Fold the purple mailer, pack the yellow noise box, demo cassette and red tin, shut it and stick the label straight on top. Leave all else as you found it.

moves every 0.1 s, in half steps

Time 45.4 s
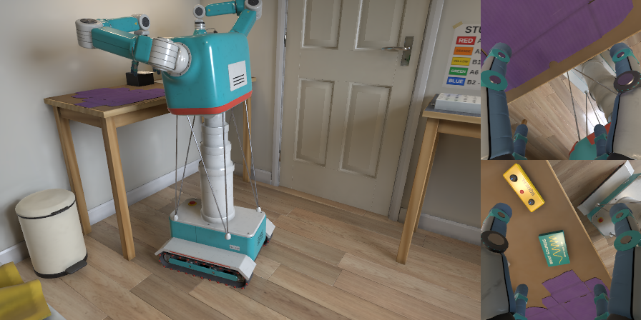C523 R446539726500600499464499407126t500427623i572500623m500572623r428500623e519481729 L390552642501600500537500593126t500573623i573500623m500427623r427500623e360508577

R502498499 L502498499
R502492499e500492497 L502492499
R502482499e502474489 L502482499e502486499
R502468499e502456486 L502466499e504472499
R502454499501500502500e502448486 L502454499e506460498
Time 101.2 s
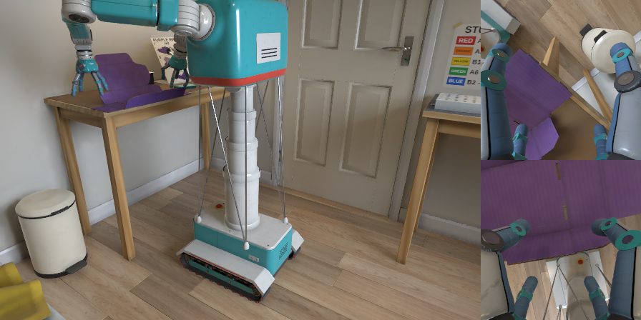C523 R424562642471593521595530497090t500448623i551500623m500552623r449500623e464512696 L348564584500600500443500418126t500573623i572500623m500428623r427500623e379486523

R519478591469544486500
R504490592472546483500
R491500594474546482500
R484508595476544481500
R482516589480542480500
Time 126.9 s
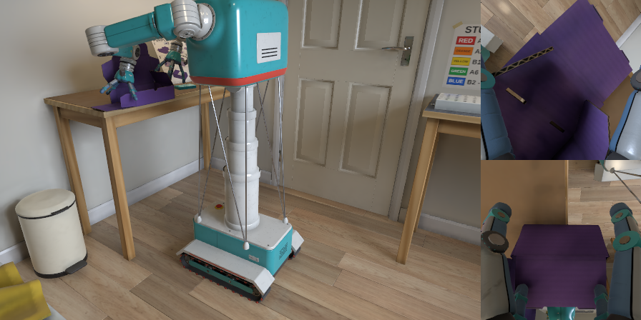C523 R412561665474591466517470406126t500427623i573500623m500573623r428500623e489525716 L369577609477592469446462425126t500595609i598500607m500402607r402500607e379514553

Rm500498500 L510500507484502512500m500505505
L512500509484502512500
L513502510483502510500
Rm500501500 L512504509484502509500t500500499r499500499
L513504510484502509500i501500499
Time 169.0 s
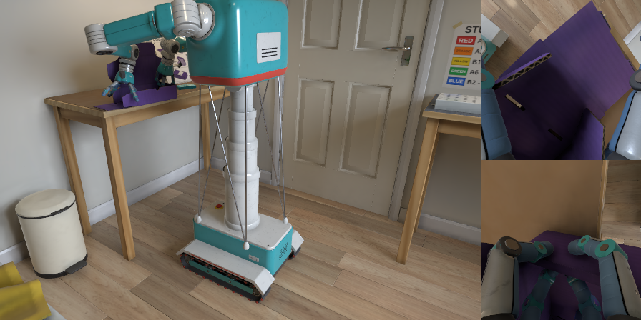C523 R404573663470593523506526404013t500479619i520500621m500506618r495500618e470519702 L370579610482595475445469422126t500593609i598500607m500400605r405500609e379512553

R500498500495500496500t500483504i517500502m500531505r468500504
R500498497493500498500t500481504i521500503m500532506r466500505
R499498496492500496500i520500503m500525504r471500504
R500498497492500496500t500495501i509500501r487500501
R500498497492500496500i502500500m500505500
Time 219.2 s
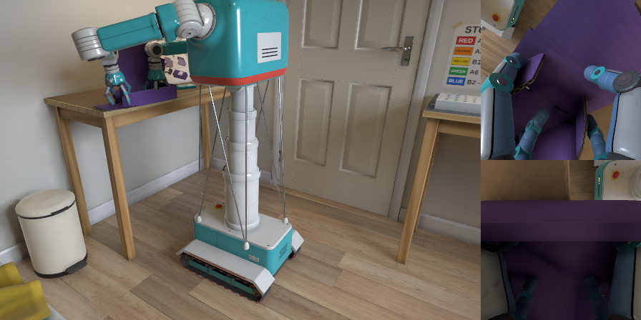C523 R400582649499600498510498401089t500449623i552500623m500552623r449500623e462522686 L369577610508597523435522428045t500537622i551500628m500478618r460500624e380515528

Ri496500501m500503501 L510502513502502499500t500468488i439500486m500539475r552500480
Rr491500500 L510500517502502499500t500514503i520500497m500471509r486500502
L515498524502502499500t500524508i526500498r464500509
L522500529i533500497m500448517r458500509
L523500530500500500500i515500492m500476503r471500500
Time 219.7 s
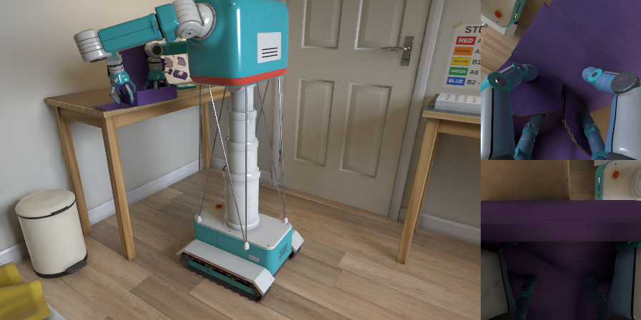C523 R400582649499600498510498401089t500449623i552500623m500552623r448500623e462522686 L373578616508597523434523429070t500541623i545500623m500458624r456500624e379517532

L525498534498498501500i510500495m500493500r482500498
L525498536497496502500m500502499r489500498
Rm500503500 L522498533497496500500i504500500m500503500r494500499
L525496534499496498500i502500501r498500500
L520498523498496501500i501500502r500500499
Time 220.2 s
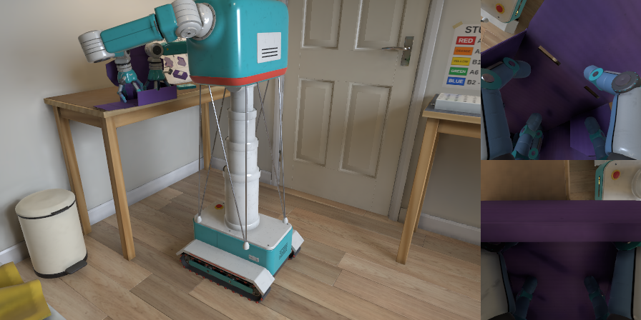C523 R400582649499600498510498401090t500449623i552500623m500552623r448500623e463522686 L378577623507597521436521426072t500542624i550500620m500457623r448500623e379518539

Li498500502r502500500
Li497500502r503500500
R503524500503500498500 Li497500502r504500501
Li496500501r505500501
Li496500501r505500501
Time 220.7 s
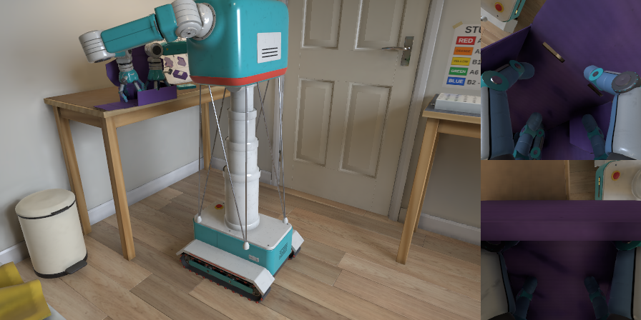C523 R400582649499600499510499401090t500449623i552500623m500552623r448500623e462522686 L379577624506598521436520426072t500542624i546500623m500457623r454500623e379518541

Li496500501r504500500
Lr503500500
Rm500503501 Li498500500r502500500
Lr502500500
Lr501500500
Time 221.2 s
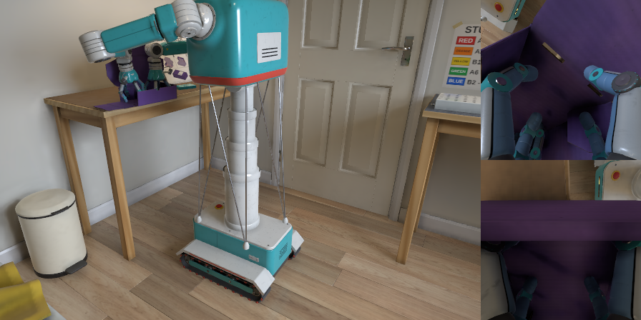C523 R400582649499600499510499401090t500449623i552500623m500552623r448500623e462522686 L379577624506598521436520426072t500542624i542500623m500457623r458500623e379518541

hold
hold
L491500492t500502500i503500500m500498500r497500500
L486500481t500511500i512500500m500490500r487500500
L477498470t500519500i524500499m500482500r476500499
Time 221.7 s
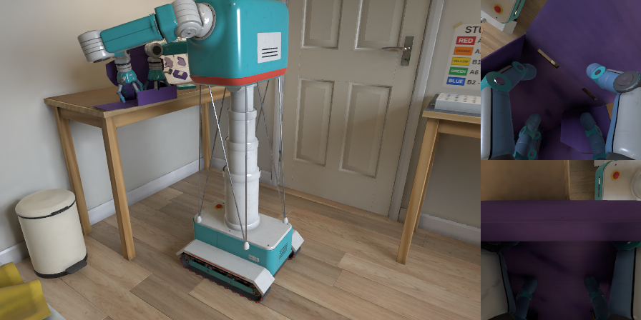C523 R400582649499600498510499401090t500449623i552500623m500552623r448500623e462522686 L377578621506598521436520426083t500549624i547500624m500452623r453500624e379518539

L471494462501500502500t500524499i534500496m500476500r466500496
L468486457t500517500i536500493m500479500r465500493
L470476453502500499500t500510500i530500490r475500493
L474462442503506498500t500506499i505500498r498500500
Ri495500501r492500501 L482454433505514496500t500504499i490500504r510500504
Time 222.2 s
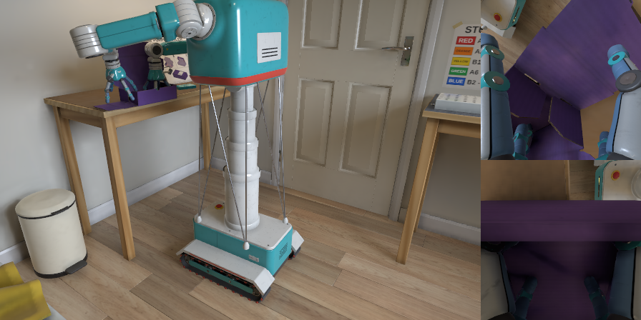C523 R400582649499600498510498401090t500449623i552500623m500552623r448500623e462522686 L370571607507597523434522428126t500571623i582500620m500428623r419500620e379513526

Ri495500500 L499470418509534506500i489500505r511500505
L513496408515552516500i493500502
Rr492500500 L521510399517560522500e541468384
Rm500504501 L523516398516562525500e548458391
L521524402516558528500
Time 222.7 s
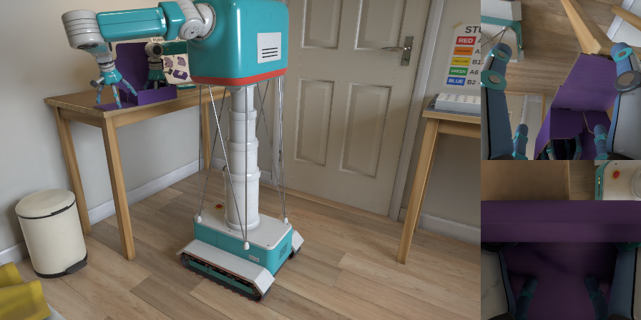C523 R400582649499600498510498401090t500449623i552500623m500552623r448500624e462522686 L375571582504594533405514471126t500573623i572500623m500428624r427500623e388504499

L516534405518550527500
Ri495500501r492500499 L503552418518530521500
L493570430519512516500
L487578450518504511500
L486576468513500508500
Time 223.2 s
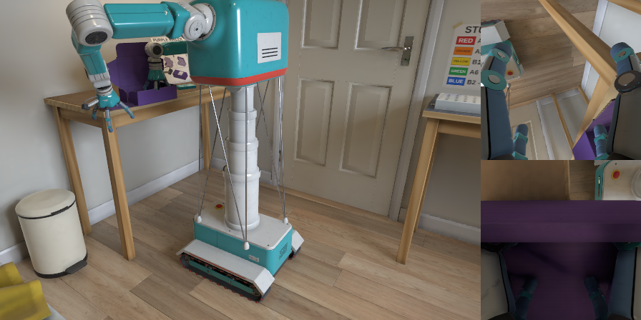C523 R400582649499600498510498401090t500449623i552500623m500552623r448500623e462522686 L375587564496587548400500490126t500573623i573500623m500428624r427500623e400500483

L488572487
Rr493500500 L486560505
L478538524
L466514535
Ri495500501 L468484537500500497500
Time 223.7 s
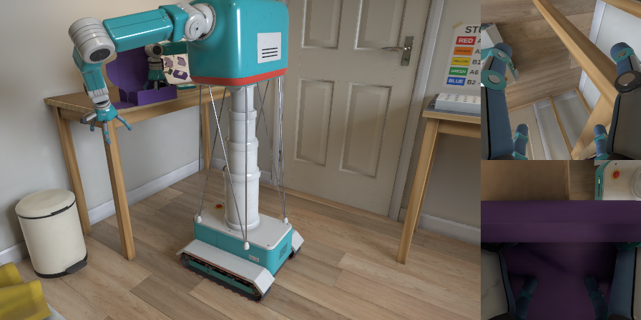C523 R400582649499600498510498401090t500449623i552500623m500552623r448500623e462522686 L369598568495587550401500490126t500573623i573500623m500428624r427500623e398511486

L476460528501502494500
L490440520500504490500
L501428514499504486500
L512426519498504484500
L519428526498504484500
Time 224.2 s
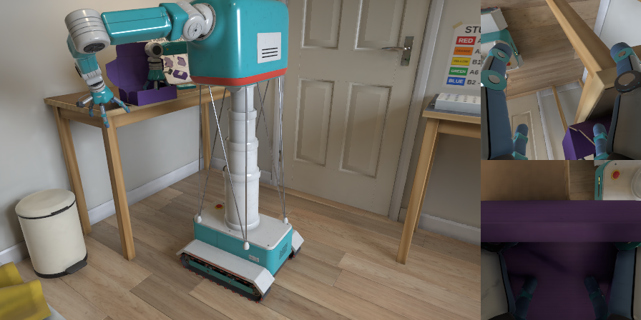C523 R400582649499600498510498401090t500449623i552500623m500552623r448500623e462522686 L370581573506587549401511493126t500573623i573500623m500428624r428500624e396505488

Rr494500500 L524432532498504484500
L529438536495504484500e485478516
L535448544495504484500r498500499
L538456547495504486500
L535468544495504486500
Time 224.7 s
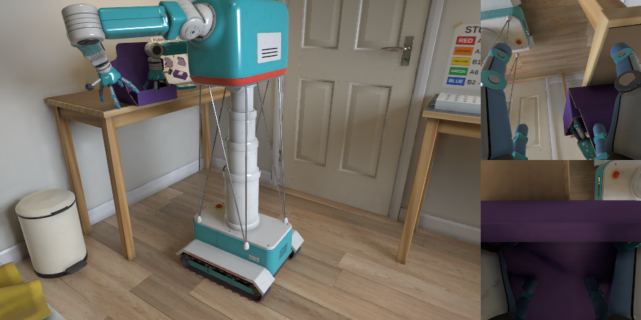C523 R400582649499600498510498401090t500449623i552500623m500552623r448500623e462522686 L379567584519587545403524496126t500573623i573500623m500428624r429500624e392501493

L522480529493504488500
Rm500504500 L488500497491504492500r497500498
Ri494500501 L450520467489502496500
L426538461488502497500
L415546474486502498500r497500499
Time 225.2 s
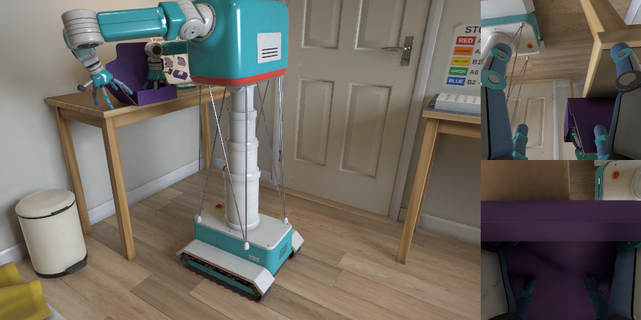C523 R400582649499600498510499401090t500449623i552500623m500552623r448500623e462522686 L370571580526589536405530496126t500573623i573500623m500428624r427500622e389504498

L412536509490502500500r498500500
L415520537r500500501
L431500552497500500500r502500501
Rm500504501 L455484554
Rr495500500 L488468551
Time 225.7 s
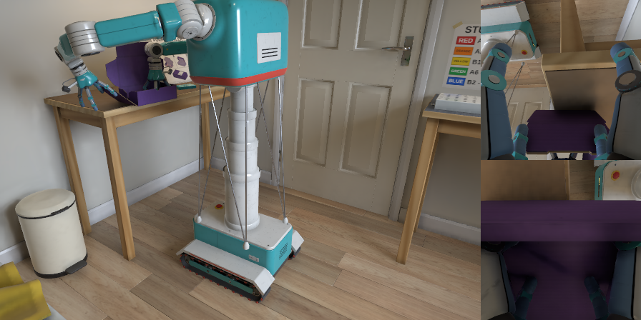C523 R400582649499600498510498401090t500449623i552500623m500552623r448500623e462522686 L353572590527591533405530495126t500573623i573500623m500428624r427500623e382511515

L518458544
L534456545
Rr495500501 L539460548
L544470552m500499499
L542480553
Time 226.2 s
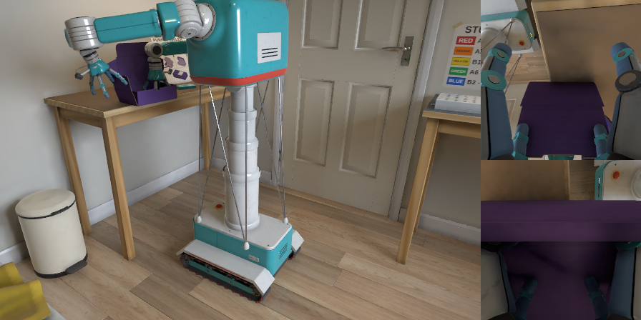C523 R400582649499600498510498401090t500449623i552500623m500552623r448500623e462522686 L363563603526591532405530495126t500573623i573500623m500429624r427500623e380507520

L535490544500500500500
L525494534
L513498518
hold
Lm500498499
hold
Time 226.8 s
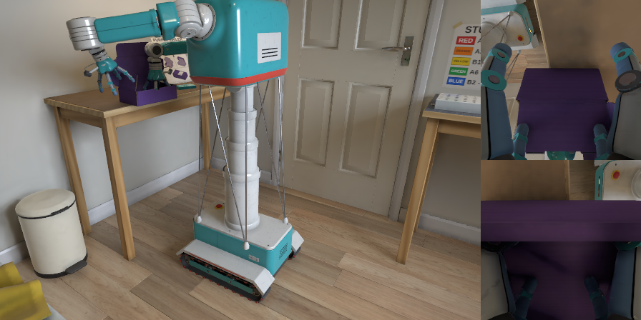C523 R400582649499600498510498401090t500449623i552500623m500552623r448500623e462522686 L367562609526591532405529495126t500573623i573500623m500428623r428500623e379508524

Lt500495500i495500500m500503500r504500500
Rm500505501 L500500503503500498500t500487500i487500500m500512500r512500500
L500502507506500495500t500487500i488500500m500512500r512500500
L504506512510500493500t500490500i489500500m500511500r511500500
Rr496500500 L505508514510500490500t500493500i490500500m500510500r510500500
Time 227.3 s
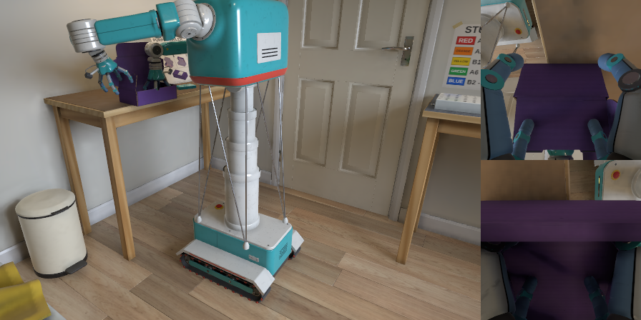C523 R400582649499600498510498401090t500449623i552500623m500552623r448500623e462522686 L368562610530588537406534497104t500558623i558500623m500442623r442500623e379509524

L506508515510500490500i495500500m500505500r504500500
L508508517510500493500t500496500i496500500m500505500r504500500
L509508518508500494500t500499501i495500500m500505500r505500500
L509508518505500494500t500488501i473500497m500527497r526500497
L510508520504500495500t500470496i453500487m500546487r547500487
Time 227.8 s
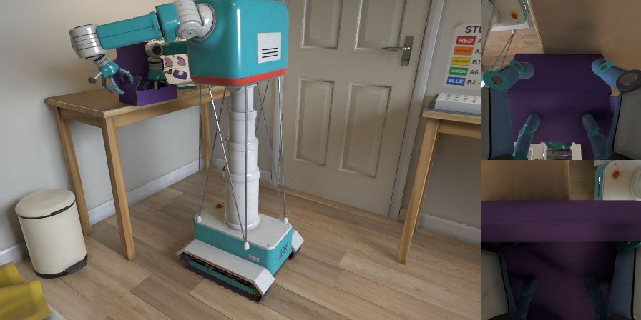C523 R400582649499600498510498401090t500449623i552500623m500552623r448500623e462522686 L370564615536582544408540499074t500548624i539500623m500460622r459500622e380513525

L510510517t500463490i453500481m500548481r548500481
Rr496500501 L510510517t500510499i521500502m500477502r477500502
Rm500505500 L508510517m500454508r459500509
L506510515498500501500m500443506r451500508
L510512517495502504500m500457497r464500499
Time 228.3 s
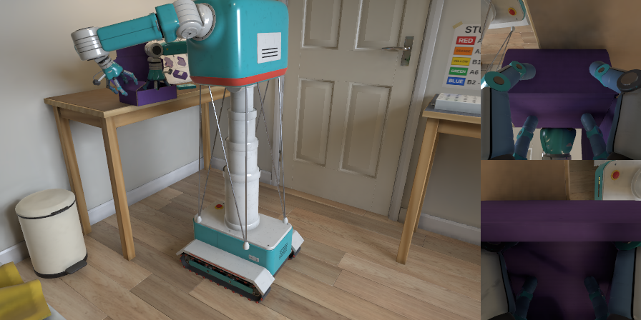C523 R400582649500600498510498401090t500449623i552500623m500552623r448500623e462522686 L373566619536583544408540499095t500550623i547500623m500442623r449500623e379515528

L508512517495502506500m500486498r475500496
L505510514494500505500m500508501
L504508512494500505500m500516502r495500498
Rr497500500 L502506509495500504500m500517502r509500502
Lm500515501r515500503
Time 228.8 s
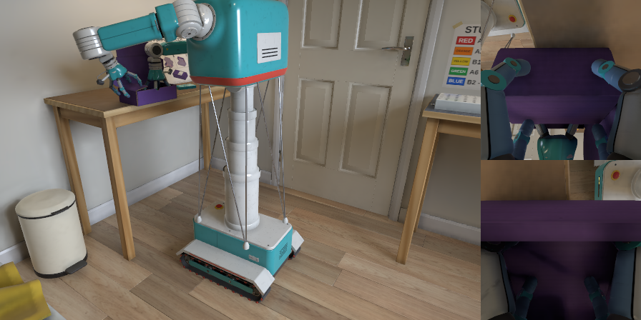C523 R400582649499600498510498401090t500449623i552500623m500552623r448500623e462522686 L375569622533586540407536498095t500552623i551500623m500443622r436500621e379515532

L498502501m500512501r515500503
Lm500510501
Lm500508501
Ri493500501
hold
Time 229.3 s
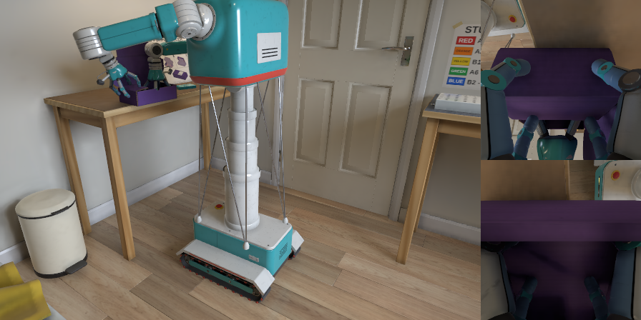C523 R400582649499600498510498401090t500449623i552500623m500552623r448500623e462522686 L375569622533586540407536498088t500552623i551500623m500451623r447500623e379515532

hold
L497502502498500504500t500496500i495500500m500508500r505500500
Rm500505501 L497504502495498506500t500489500i488500500m500513500r512500500
L499508506490498510500i488500500m500512500r512500500
L499510506490500513500t500492500i488500500m500512500r512500500
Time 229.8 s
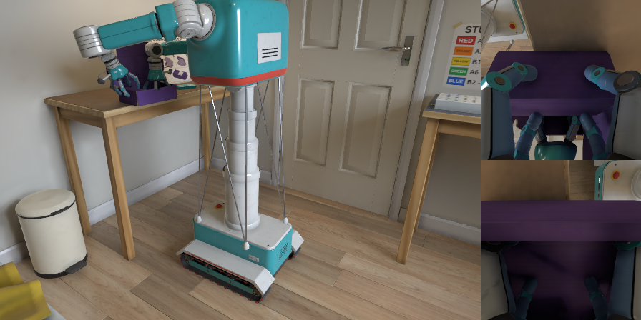C523 R400582649499600498510498401090t500449623i552500623m500552623r448500623e462522686 L374570622528589536405531496070t500542623i541500623m500458624r458500623e378514534

L499510506489500516500t500489500i488500500m500512500r512500500
L499508506489500516500t500489500i499500500m500513499r512500500
Rr498500501 L499508506491500514500i502500500m500513499r512500500
L499508506491500514500t500503500m500514499r513500500
L498510504494498515500m500514500r499500500
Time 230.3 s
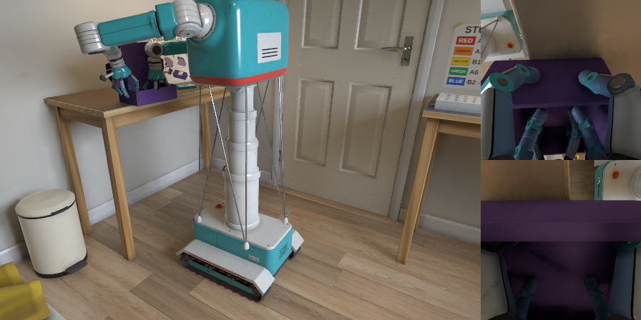C523 R400582649499600498510498401090t500449623i552500623m500552623r448500623e462522686 L374572623515595527402517493053t500536623i540500623m500470624r473500624e378511538

L497510502494498515500t500492498i489500498m500509497r508500497
L494508502494500515500i489500498m500507496r507500496
L493508500494500515500
L496506501496498515500i495500499m500506497
L496504501496498515500t500495499i496500499m500506498r504500499
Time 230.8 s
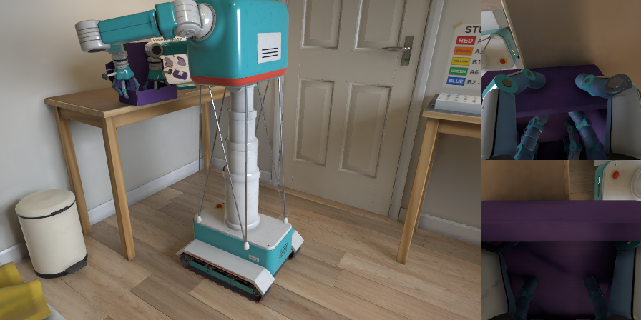C523 R400582649499600498510498401090t500449623i552500623m500552623r448500623e462522686 L373574623501597523400503491043t500530622i531500622m500475621r479500621e377510540

L494504499496498515500t500493499i493500499m500508498r506500499
L494504499496498515500t500492498i492500498m500509497r507500498
L493504498498498514500t500493498i492500498m500509497r507500498
L494504499498498511500t500491497i490500497m500511496r510500496e499494506
L494502499498498511500t500491498i490500498m500511497r511500496
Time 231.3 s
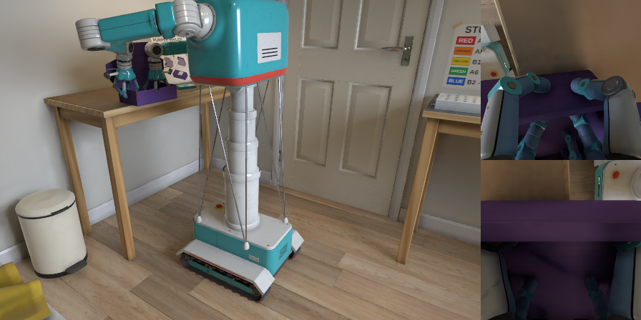C523 R400582649499600498510498401090t500449623i552500623m500552623r448500623e462522686 L372575623488597520401490490030t500524621i524500620m500481620r484500620e377509541

Rm500506500 L493502498500498513500t500491497i490500497m500511496r512500495
L492502496501498512500t500491497i489500497m500512496r513500494
Rr499500501 L490504497501498512500t500490496i488500496m500513495
L490504497501498512500t500489496i487500495m500514494r514500493
L489504496501498512500t500488495i486500494m500515493r515500492
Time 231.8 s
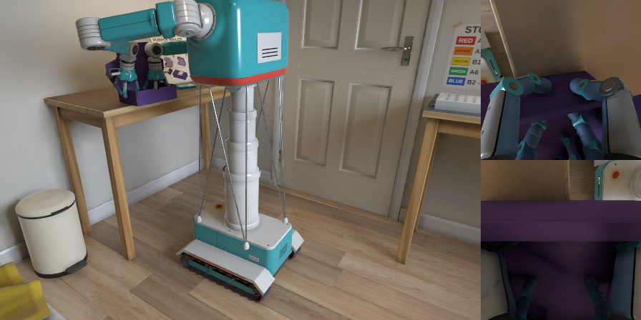C523 R400582649499600498510498401090t500449623i552500623m500552623r448500623e462522686 L371574623479595522403481488028t500523622i524500621m500482620r485500620e377508541

Ri493500500r499500500 L488504494501498512500t500488494i484500493m500516492r516500491
L487502492500498510500t500487493m500517491r517500490
Rm500505500 L487502492500498510500t500486493i482500492m500519491r518500489
L487500492t500485492i481500491m500520490
R504522502i497500502r501500501 L491500494500500507500i480500490m500521489r519500488
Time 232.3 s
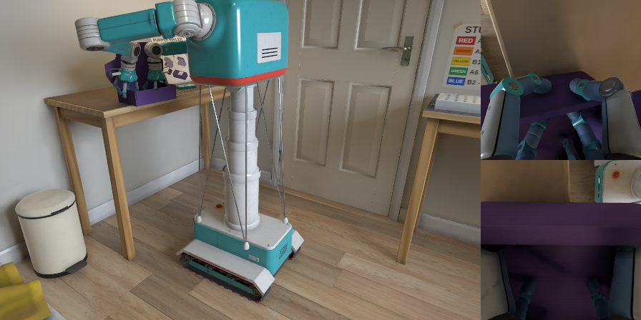C523 R400582648499600499510499401096t500449623i547500622m500558623r445500623e462522686 L371574622473594523404476487027t500523622i523500621m500482620r486500620e377508540

Rm500499501r502500501 L492498496t500484491i479500489m500521488r520500487
Rt500499499i501500501m500496501r503500501 L494498495501500504500t500483491i478500489m500522487r521500486
Ri502500501m500495501r504500501 Lt500482490i477500488m500523486r522500486
Ri503500501m500494500r505500501 Lt500481490i476500487m500524486r522500485
Rt500498500i503500502m500493501r505500502 Lt500481489i475500486m500524485r523500484
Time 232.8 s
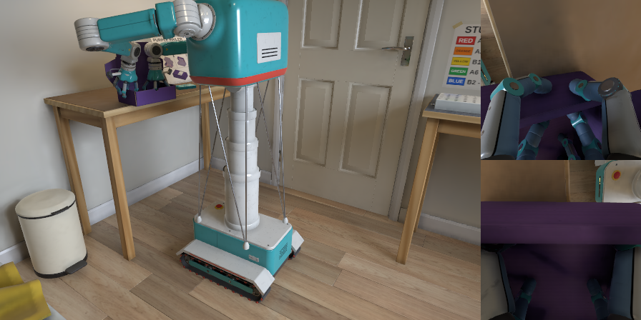C523 R400582648499600499511499401094t500449623i547500623m500556623r445500622e462522685 L370574622472593525404475487022t500521622i522500620m500486619r488500619e377508539

Ri504500502m500492501r506500502 Lt500480489i474500486m500523485r523500484
Rt500498500i505500502m500492501
Ri505500501r506500502 Li478500486m500517487r520500485
Rt500501500i506500501m500493501r506500501 L498498501500500503500t500485490i477500485m500518486r521500484
Rt500501500i507500500r507500501 L499500498500498507500t500489493i483500490m500513491r516500489
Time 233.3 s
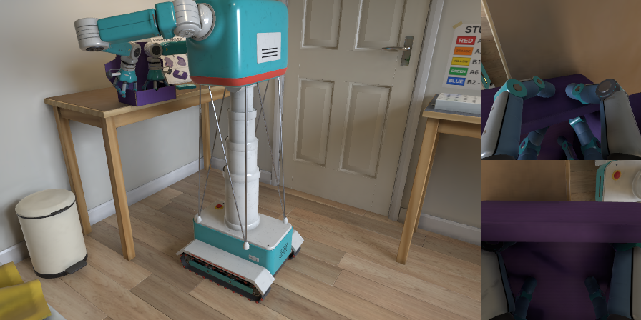C523 R400582648499600499511499401092t500448623i548500623m500553623r446500623e462522685 L370574622470592524405473487012t500517619i518500619m500491616r491500617e377509539

Ri508500500 L499506498502496516500t500495497i491500496m500505497r508500495
Rm500493500 L499514498504492525500t500497498i495500498m500502499r505500497
Ri509500500r508500501 L499520496504490532500t500497499i496500499m500501500r504500498
Ri510500500 L498526494503490530500i497500499r503500498e505526514
Ri511500501 L498530494502492523500t500497499i498500500m500500501r503500499e505524514
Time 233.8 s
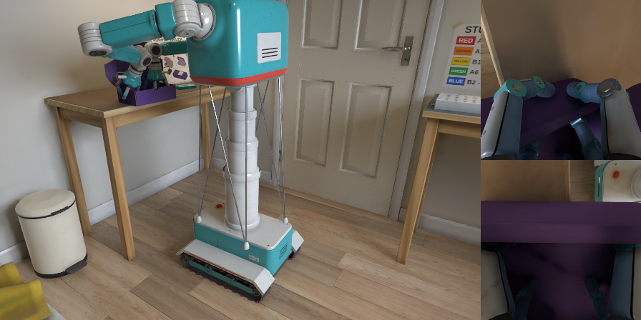C523 R400582648499600498511498401092t500448623i548500623m500553623r447500623e462522685 L370577622448582525415451480015t500518620i518500619m500490617r490500618e378512541

Rm500492501 L498532494500494513500t500499499i499500500r503500499
Ri512500500r508500500 L498530494499496506500i501500501m500500501r502500500
Ri513500500m500492501 L496526495t500501500m500498501r501500500
L496524495
Ri512500500m500492501 L496524495i501500500
